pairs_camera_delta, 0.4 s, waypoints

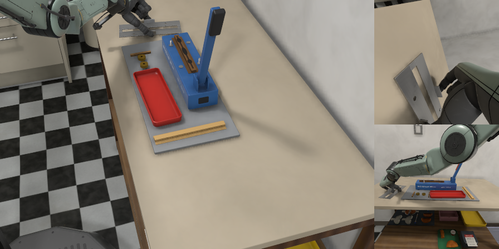R -141 -364 1560, 65 47 60, -13 -71 69, 53, tips 20 7 149, 20 104 150, 8 54 76, -13 52 67. Camera 838, -1 -72 -69

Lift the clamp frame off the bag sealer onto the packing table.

position x=+0 y=+1 z=+0 rotation rx=-0.1 ry=+0.0 rz=+0.6 grip=+1 thumb thumb_x=+0 thumb_y=-1 thumb_z=+0 index index_x=+0 index_y=+1 index_z=+0 middle middle_x=+0 middle_y=+0 middle_z=+1 ring ring_x=+0 ring_y=+0 ring_z=+0
